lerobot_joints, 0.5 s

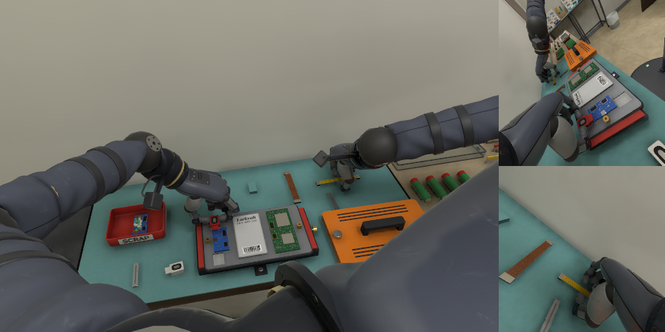R joints 64 45 -96 103 22 -66 91, 554 -203 -4, 6 -1 -100, 98 -20 6, 8, tips 17 31 106, 18 63 108, 6 43 74, -10 40 66, -21 39 60. L joints 74 34 -98 75 120 -57 -78, 531 110 25, 0 0 -100, 22 97 0, 7, tips 18 -31 106, 18 -62 108, 6 -45 63, -10 -43 56, -22 -41 51. Torso joints 755. Base. Camera 19 194 608, 72 -24 -65, -36 -93 -6
{"right_j1.pos": 63.7, "right_j2.pos": 45.3, "right_j3.pos": -96.1, "right_j4.pos": 103.2, "right_j5.pos": 21.9, "right_j6.pos": -65.7, "right_j7.pos": 91.3, "right_grip.pos": 8, "right_thumb_x.pos": 17.5, "right_thumb_y.pos": 30.6, "right_thumb_z.pos": 106.3, "right_index_x.pos": 18.2, "right_index_y.pos": 63.3, "right_index_z.pos": 107.8, "right_middle_x.pos": 6.4, "right_middle_y.pos": 43.3, "right_middle_z.pos": 74.0, "right_ring_x.pos": -9.8, "right_ring_y.pos": 40.1, "right_ring_z.pos": 66.2, "right_little_x.pos": -21.3, "right_little_y.pos": 38.7, "right_little_z.pos": 59.6, "left_j1.pos": 74.1, "left_j2.pos": 34.2, "left_j3.pos": -97.6, "left_j4.pos": 74.9, "left_j5.pos": 119.7, "left_j6.pos": -56.6, "left_j7.pos": -77.7, "left_grip.pos": 8, "left_thumb_x.pos": 17.7, "left_thumb_y.pos": -31.0, "left_thumb_z.pos": 106.4, "left_index_x.pos": 18.0, "left_index_y.pos": -61.6, "left_index_z.pos": 108.1, "left_middle_x.pos": 6.2, "left_middle_y.pos": -45.2, "left_middle_z.pos": 62.5, "left_ring_x.pos": -10.1, "left_ring_y.pos": -43.2, "left_ring_z.pos": 55.8, "left_little_x.pos": -21.8, "left_little_y.pos": -41.5, "left_little_z.pos": 51.3, "t1.pos": 754.7, "forward.pos": 0.0, "left.pos": 0.0, "turn_left.pos": 0.0}

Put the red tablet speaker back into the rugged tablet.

{"right_j1.pos": 63.6, "right_j2.pos": 45.2, "right_j3.pos": -96.1, "right_j4.pos": 102.7, "right_j5.pos": 22.0, "right_j6.pos": -65.3, "right_j7.pos": 91.2, "right_grip.pos": 8, "right_thumb_x.pos": 17.7, "right_thumb_y.pos": 30.3, "right_thumb_z.pos": 106.5, "right_index_x.pos": 18.2, "right_index_y.pos": 63.3, "right_index_z.pos": 107.7, "right_middle_x.pos": 6.4, "right_middle_y.pos": 43.4, "right_middle_z.pos": 73.8, "right_ring_x.pos": -9.9, "right_ring_y.pos": 40.3, "right_ring_z.pos": 66.1, "right_little_x.pos": -21.1, "right_little_y.pos": 38.6, "right_little_z.pos": 59.6, "left_j1.pos": 72.4, "left_j2.pos": 33.2, "left_j3.pos": -97.2, "left_j4.pos": 72.7, "left_j5.pos": 119.6, "left_j6.pos": -56.4, "left_j7.pos": -79.2, "left_grip.pos": 0, "left_thumb_x.pos": 17.9, "left_thumb_y.pos": -39.4, "left_thumb_z.pos": 102.0, "left_index_x.pos": 19.3, "left_index_y.pos": -51.4, "left_index_z.pos": 102.7, "left_middle_x.pos": 6.3, "left_middle_y.pos": -45.3, "left_middle_z.pos": 62.4, "left_ring_x.pos": -10.2, "left_ring_y.pos": -43.5, "left_ring_z.pos": 55.6, "left_little_x.pos": -21.1, "left_little_y.pos": -40.6, "left_little_z.pos": 52.1, "t1.pos": 754.5, "forward.pos": 0.0, "left.pos": 0.0, "turn_left.pos": 0.0}
